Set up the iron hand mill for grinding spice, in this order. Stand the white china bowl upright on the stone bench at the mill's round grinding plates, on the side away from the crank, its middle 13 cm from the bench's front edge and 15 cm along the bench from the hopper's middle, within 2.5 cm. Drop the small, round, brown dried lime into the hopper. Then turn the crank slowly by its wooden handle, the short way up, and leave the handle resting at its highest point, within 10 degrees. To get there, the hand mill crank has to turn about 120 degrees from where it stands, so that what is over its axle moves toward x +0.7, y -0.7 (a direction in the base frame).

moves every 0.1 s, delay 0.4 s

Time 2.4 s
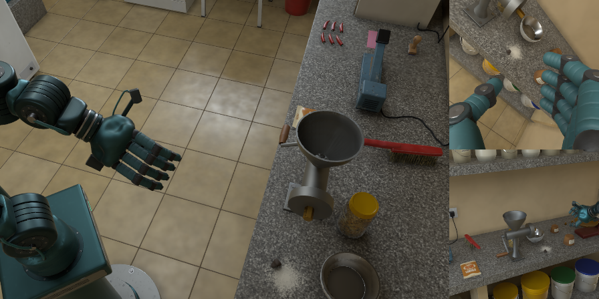C553 R469658355578560485529443423048t500463645i535529647m512529647r488529647l465529647

R544537484490491504500t500502500i500501500m500501500r500501500l500501500
R543538483491490503500
R543538483491490503500
R543538482491489503500
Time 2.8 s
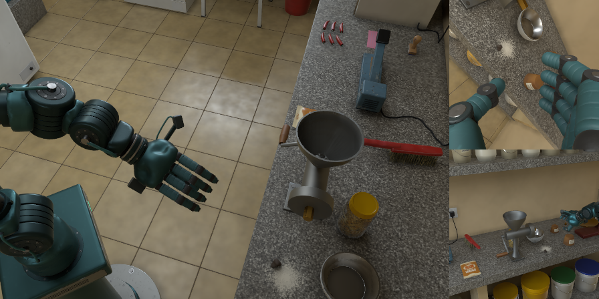C553 R487673349575563480539433437042t500467644i535528646m512528646r488528646l465528646

R542538482492488502500
R542538481492488501500
R542539481492487501500
R542538481492487500500
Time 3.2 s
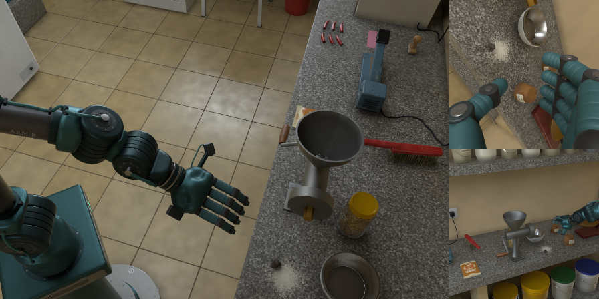C553 R504688342574564482550428452041t500469644i535528646m512528646r488528646l465528646

R541538481493487500500
R542538481493487499500
R540536482493487499500
R537535482493488498500
